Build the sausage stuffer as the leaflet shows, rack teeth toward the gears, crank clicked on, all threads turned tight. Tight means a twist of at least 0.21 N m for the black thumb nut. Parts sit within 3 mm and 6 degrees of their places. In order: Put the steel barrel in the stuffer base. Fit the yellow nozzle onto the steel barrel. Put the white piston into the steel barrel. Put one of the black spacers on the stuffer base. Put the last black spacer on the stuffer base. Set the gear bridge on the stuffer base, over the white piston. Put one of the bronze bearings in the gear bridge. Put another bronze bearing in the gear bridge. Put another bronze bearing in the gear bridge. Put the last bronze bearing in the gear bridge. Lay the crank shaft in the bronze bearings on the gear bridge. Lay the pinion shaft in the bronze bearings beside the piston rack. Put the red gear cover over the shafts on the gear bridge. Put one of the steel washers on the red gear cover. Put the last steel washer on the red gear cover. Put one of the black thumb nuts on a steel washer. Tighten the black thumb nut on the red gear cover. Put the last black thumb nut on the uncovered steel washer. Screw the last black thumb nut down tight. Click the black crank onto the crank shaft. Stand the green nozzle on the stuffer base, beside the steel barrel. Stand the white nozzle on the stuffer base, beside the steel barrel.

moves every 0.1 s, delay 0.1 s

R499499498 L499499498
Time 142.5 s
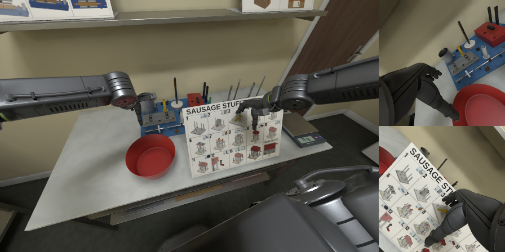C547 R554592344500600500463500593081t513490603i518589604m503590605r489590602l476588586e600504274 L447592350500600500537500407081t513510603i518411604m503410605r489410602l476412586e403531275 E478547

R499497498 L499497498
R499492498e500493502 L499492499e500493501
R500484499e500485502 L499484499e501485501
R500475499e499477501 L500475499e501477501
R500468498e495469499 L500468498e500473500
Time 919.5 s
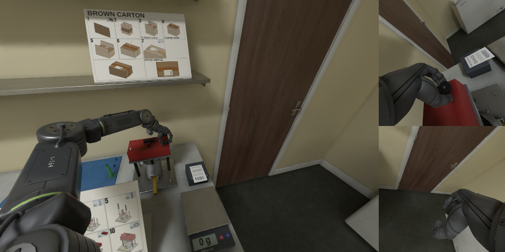C531 R611571291500600500550500587017t514519590i514560591m505537563r491534555l482533550e620540198 L464617397497600499419497441032t515482604i520437606m506438605r492467552l482467547e410558322 E530531

L503498499503434498500i500499500r500500502l500500501
L502497500503430499500t499498500i500501500m500501500r500500503l500500502
L501497501503427500500
L501497501503426501500t500492499i500503500m500503499r499499500
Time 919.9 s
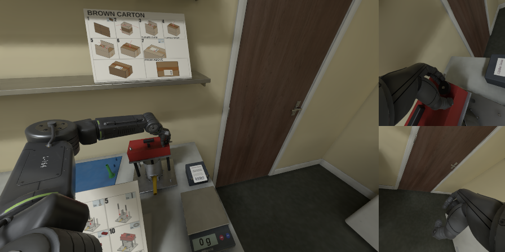C531 R612572291500600500550500587017t514519590i514560591m505537563r491534555l482533550e620540198 L465617397499600497479497402041t513487604i520433605m506434605r492467554l482467549e409555321 E530531

L500497500503441501500t500497500i500503500m500503500r499500500
Lt500496500i500508500m500508500
Li500510500m500504500
L499500498500496501500t500497500i500505500m500505500
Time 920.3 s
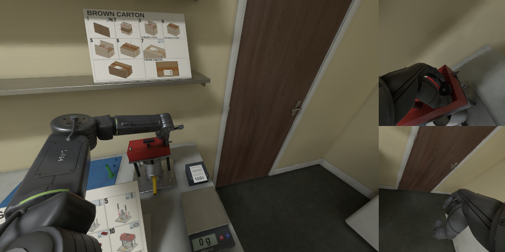C532 R611572291500600500550500587017t514519590i514560591m505537563r491534555l482533550e619540198 L465617397501600500545500411032t513482604i520437605m506438605r491467555l482467550e418554327 E530531

L499500499500516501500t500497500i500504500m500504500
L499500499499539501500t500499500i500501500m499500500
L499500499499559500500t500494499i500504499m499501499r500499499l501500499e467504480
L499500498500569500500t500489497i499506498m500503498r501500497l501500498
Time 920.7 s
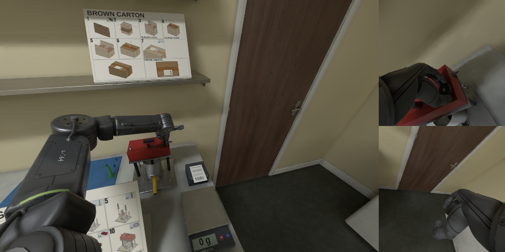C531 R611572291500600500550500587017t514519590i514560591m505537563r491534555l482533550e619540198 L465617397500600499535500406025t513480605i520443605m505443605r491467555l482467550e417555326 E530531

L498499498500571499500t500484496i499508498m500506498
L498499499501570499500t499485496i499508498m500506498l501500498
L498498500501567499500t499487496i499509498m500507498r500500498l500500498
L498498501502565498500r500500498
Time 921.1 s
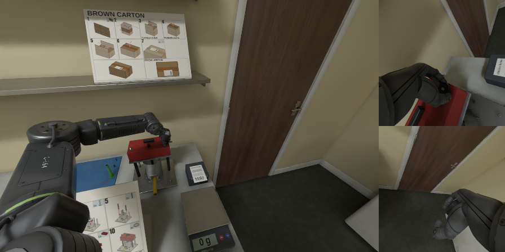C531 R612572291500600500550500587017t514519590i514560591m505537563r491534555l482533550e620540198 L465617397498600497460497408022t514477604i520443605m505442604r492467553l483467548e408557321 E530531

L498498501501565498500r500500498l500500498
L499498501501569497500r500500498
L500498501501567497500t499491498i499507499m500505499e548511529
L500498500501549496500t499498500i500502500m500502500r500500501l500500501
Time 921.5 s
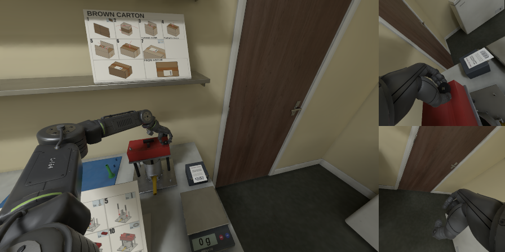C531 R611572291500600500550500587017t514519590i514560591m505537563r491534555l482533550e619540198 L464617397496600499409496458022t515477604i520443605m505442604r492467550l482467545e412560324 E530531

L500498500501522497500t499501500i500500499m500499500
L500498500500485499500t499501500i500499500
L499499499500456501500t499501500i500498500m500498500
L499499498500440500500t499502500i499498500m500497500
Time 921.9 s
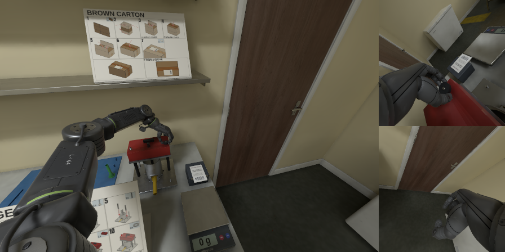C532 R611571291500600500550500587017t514519590i514560591m505537563r491534555l482533550e619540198 L465617397499600500400499491025t516479604i521442605m506441605r492467551l482467546e420561328 E530531

L500498498502435499500t499506500i499493500m500493500r500500501l500500501
L501498498502435498500t498508500i499492499m500492500r500500502e480485485
L503498498502436498500i499494499m500495500l500500502e490489492
L503498499502434498500i500498500m500499500r500500502
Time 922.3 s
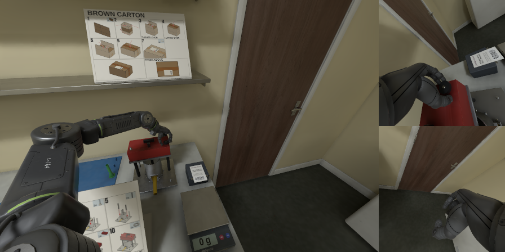C531 R612571291500600500550500587017t514519590i514560591m505537563r491534555l482533550e620540198 L464617397497600498429497430037t514484604i520434605m506434605r492467552l482467547e409557321 E530531

L502497499503431499500i500501500
L501497501503427500500t500499500r499499502l500500502
L500497501504425501500t500493500i500502500m500502500r499499501l500500501
L501497501503437501500t500498500i500502500l500500501
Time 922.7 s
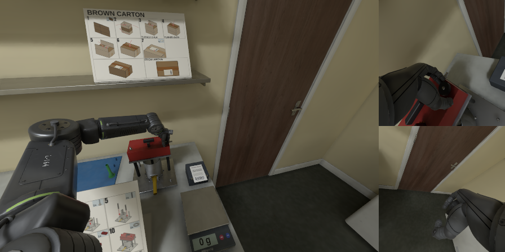C531 R612571291500600500550500587017t514519590i514560591m505537563r491534555l482533550e620540198 L465617397500600497496497400041t513487604i520433605m506433605r492467554l482467549e411555322 E530531

L501498500502460501500t500496500i500507500m500507500
Lt500497500i500511500m500510500
L499499498500494501500i500505500m500504500
L498499498500512501500t499497500i500505500m500505500
